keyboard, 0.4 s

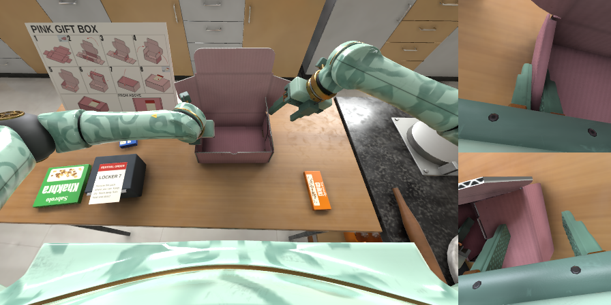R 163 410 369, -38 90 21, 92 39 0, 68. L -99 502 365, 0 86 50, 100 0 1, 9. Base. Head 0 60. Camera 1337, 0 87 50, 100 0 0

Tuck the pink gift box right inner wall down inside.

R> a41 f29 s3 i13 e4 l8 L> x9
